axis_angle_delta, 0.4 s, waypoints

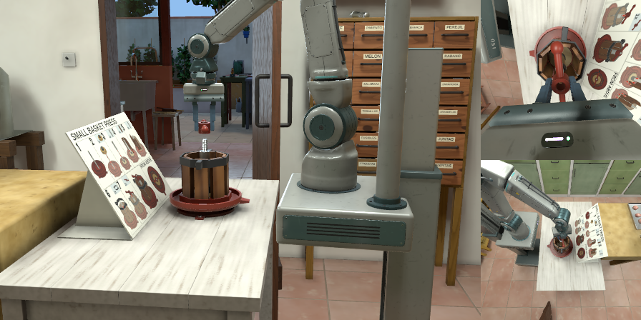R 415 -77 242, 1 -2 -100, 96 28 0, 33. Base. Camera 28 1333 456, 19 -96 -21, -98 -20 0

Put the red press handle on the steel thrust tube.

position: -0.2 0.3 -0.5; rotation: 0.46 0.22 -0.86 0.7; gripper: 2.3
base: 0.0 0.0 0.0
